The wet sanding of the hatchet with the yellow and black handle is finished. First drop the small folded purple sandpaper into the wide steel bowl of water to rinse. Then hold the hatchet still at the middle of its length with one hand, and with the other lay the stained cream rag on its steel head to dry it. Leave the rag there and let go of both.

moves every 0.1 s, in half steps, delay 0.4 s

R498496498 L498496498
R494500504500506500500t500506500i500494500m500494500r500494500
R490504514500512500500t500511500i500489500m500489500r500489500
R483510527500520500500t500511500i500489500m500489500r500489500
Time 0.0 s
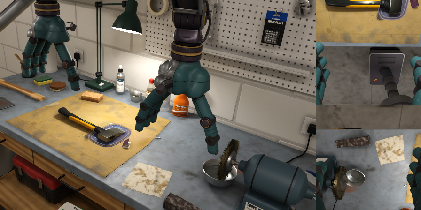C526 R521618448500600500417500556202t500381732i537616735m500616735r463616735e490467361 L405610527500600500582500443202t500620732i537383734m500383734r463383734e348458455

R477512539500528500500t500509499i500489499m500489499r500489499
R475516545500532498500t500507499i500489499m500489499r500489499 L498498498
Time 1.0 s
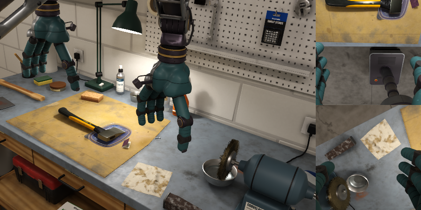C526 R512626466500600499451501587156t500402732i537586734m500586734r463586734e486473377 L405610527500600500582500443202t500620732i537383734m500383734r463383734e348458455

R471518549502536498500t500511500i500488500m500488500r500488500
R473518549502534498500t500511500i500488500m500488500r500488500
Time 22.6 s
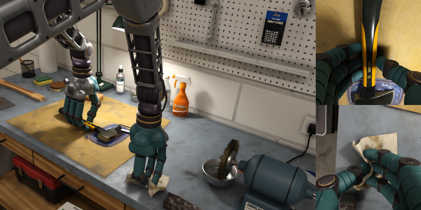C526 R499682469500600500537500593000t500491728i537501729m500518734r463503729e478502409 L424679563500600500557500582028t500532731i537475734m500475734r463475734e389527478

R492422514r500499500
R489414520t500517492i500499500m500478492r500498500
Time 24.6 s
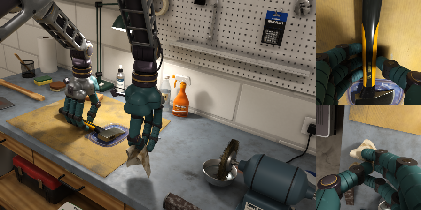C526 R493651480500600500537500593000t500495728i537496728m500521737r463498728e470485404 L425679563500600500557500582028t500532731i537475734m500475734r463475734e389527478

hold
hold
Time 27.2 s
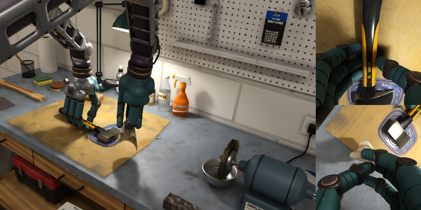C526 R481647508487597520487478597000t500496727i537496728m500521737r463498728e482495402 L425679563500600500557500582028t500532731i537475734m500475734r463475734e389527478

R467496551518470505500
R463496551518470505500
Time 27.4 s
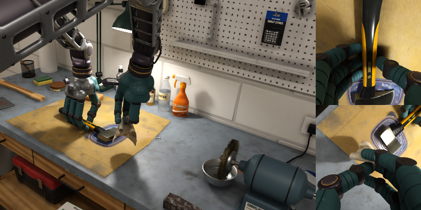C526 R477646516481595524473471592000t500496727i537496728m500521737r463498728e485500402 L425679563500600500557500582028t500532731i537475734m500475734r463475734e389527478

R463500551520470505500 L498494498
R461502549520470507500
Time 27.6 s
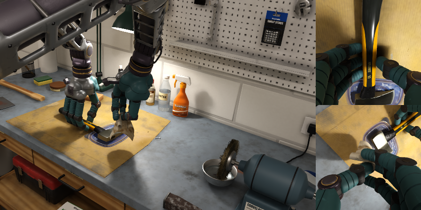C526 R474645523476593528463465586000t500496727i537496728m500521737r463498728e487506402 L425679563500600500557500582028t500532731i537475734m500475734r463475734e389526478

R461504547518472507500
R461504543516474506500
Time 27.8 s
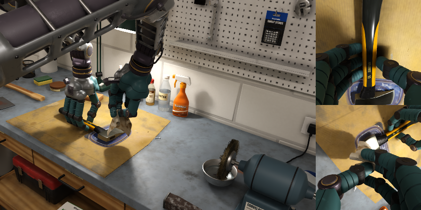C526 R470645529471591529454460579000t500496727i537496728m500521737r463498728e489512404 L425679563500600500557500582028t500532731i537475734m500475734r463475734e389526478

R461506539516476504500
R467504531512482504500m500473490
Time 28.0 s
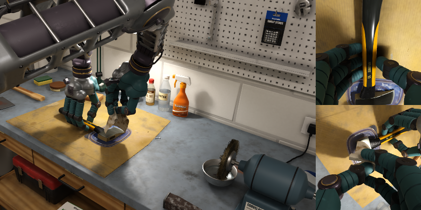C526 R467645533467589530448456573000t500496727i537496728m500521737r463498728e490519406 L425679563500600500557500582028t500532731i537475734m500475734r463475734e389526478

R473506525508490502500
R480518515
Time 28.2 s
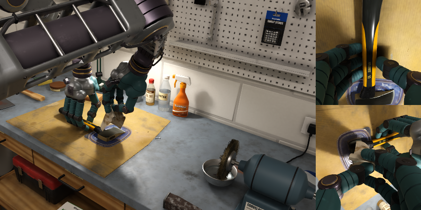C526 R462646540459586532439449561000t500497727i537496728m500521737r463498728e489527409 L425679563500600500557500582028t500532731i537475734m500475734r463475734e389526478

R490536502
R508550492t500517491
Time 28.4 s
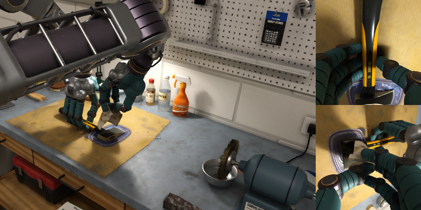C526 R457647545455584531434445552000t500497727i537496728m500521737r463498728e487534412 L425679563500600500557500582028t500532731i537475734m500475734r463475734e389526478

R521556481 L500494496
R531554475
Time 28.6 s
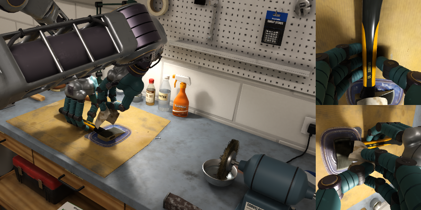C526 R455648548453582531432443547000t500497727i537496728m500521738r463498728e484539415 L424679563500600500557500582028t500532731i537475734m500475734r463475734e389526478

R533548473r500499500
R533542473
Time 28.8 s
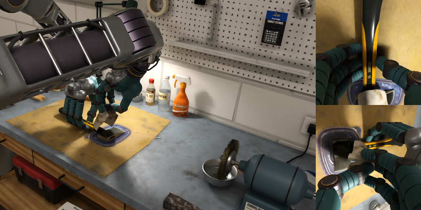C526 R453652549453582531432443547000t500497727i537496728m500521738r463498728e483542416 L424679563500600500557500582028t500532731i537475734m500475734r463475734e389526478

R531534475502500500500
R527524477i500499500
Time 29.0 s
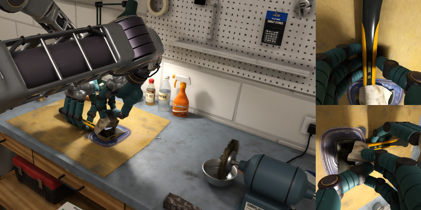C526 R455659548453582531432443547000t500497727i537496728m500521738r463498728e483546416 L424679563500600500557500582028t500532731i537475734m500475734r463475734e389526478

R518514483
R510502490 L498494498
